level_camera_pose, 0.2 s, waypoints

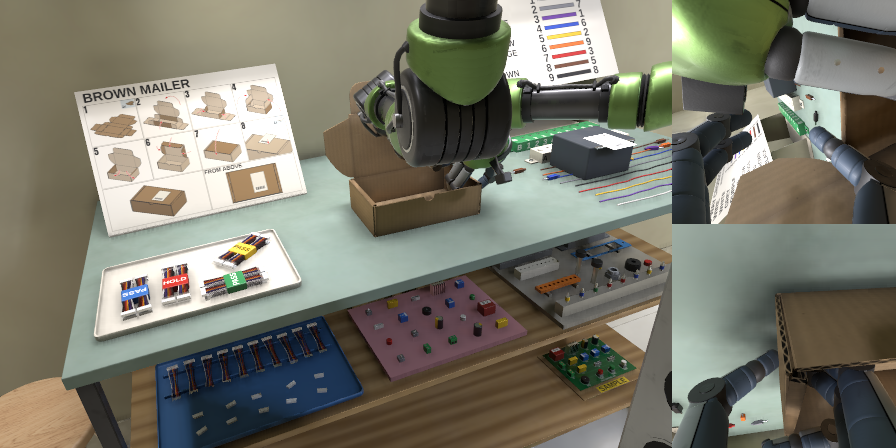R 225 420 886, -21 91 36, -93 -7 -37, 4, tips 0 -11 143, 12 10 145, -12 9 146. L 233 332 930, 89 28 37, -37 90 21, 53, tips 0 33 145, 12 -38 146, -12 -38 147. Base. Camera 443, -4 47 88, 100 8 0
R556605471479591536407493463004t500500500i500500500m500500500 L558583482589528537463590521053t500500500i500500500m500500500 B500500500

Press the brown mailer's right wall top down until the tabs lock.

R556605471479591536407493463000t500509497i500494498m500487494 L558585482589528536464591520085t500530498
